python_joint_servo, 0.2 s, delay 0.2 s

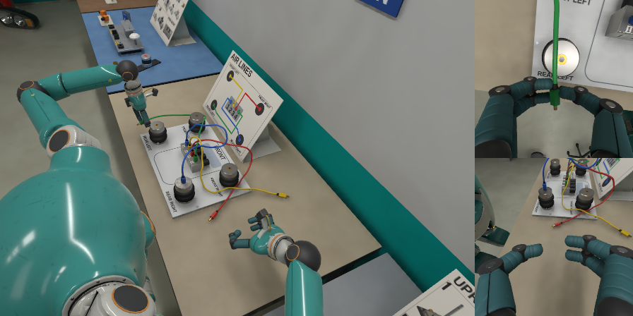R joints 78 79 -45 120 130 -56 37, 408 -76 948, -15 80 -58, 98 19 0, 30, tips 0 -24 130, 12 23 130, -12 23 130. L joints -36 73 69 122 -89 92 -74, 273 537 890, 11 2 -99, 13 -99 -1, 6, tips 0 14 128, 12 -9 130, -12 -10 130. Torso joints 386. Base. Camera 162 -477 1668, 33 63 -70, 91 -41 6
right.servo_j([1.362, 1.372, -0.784, 2.089, 2.266, -0.977, 0.643])
right.gripper.move(0.030)
right.move_thumb(0.000, -0.024, 0.130)
right.move_index(0.012, 0.023, 0.130)
right.move_middle(-0.012, 0.023, 0.130)
left.servo_j([-0.628, 1.268, 1.199, 2.126, -1.548, 1.613, -1.285])
left.gripper.move(0.006)
left.move_thumb(0.000, 0.014, 0.128)
left.move_index(0.012, -0.009, 0.130)
left.move_middle(-0.012, -0.010, 0.130)
torso.move(0.386)
base.move(0.000, 0.000, 0.000)

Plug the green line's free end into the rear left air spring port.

right.move_index(0.012, 0.024, 0.131)
right.move_middle(-0.012, 0.024, 0.130)
left.servo_j([-0.622, 1.288, 1.209, 2.111, -1.537, 1.624, -1.281])
left.gripper.move(0.000)
left.move_thumb(0.000, -0.001, 0.118)
left.move_index(0.012, 0.004, 0.122)
left.move_middle(-0.012, 0.005, 0.122)
